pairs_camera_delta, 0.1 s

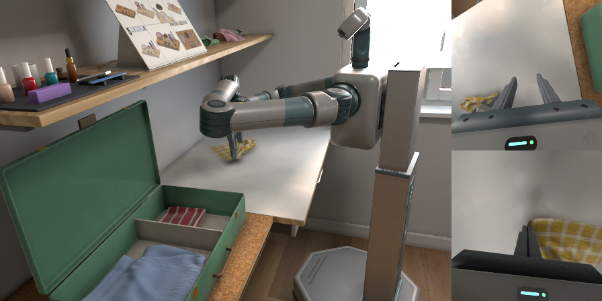R 41 32 1776, 6 92 38, -40 -33 86, 2. L 45 -31 1483, 12 88 46, -54 45 -71, 53. Base. Camera 738, -7 -92 -38

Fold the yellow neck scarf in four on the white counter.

R: position x=+14 y=+8 z=-22 rotation rx=-0.6 ry=-8.1 rz=-3.4 grip=-1 | L: position x=-1 y=+3 z=-5 rotation rx=+0.6 ry=+0.1 rz=-0.5 | base forward=+0 left=+0 turn_left=+0.0
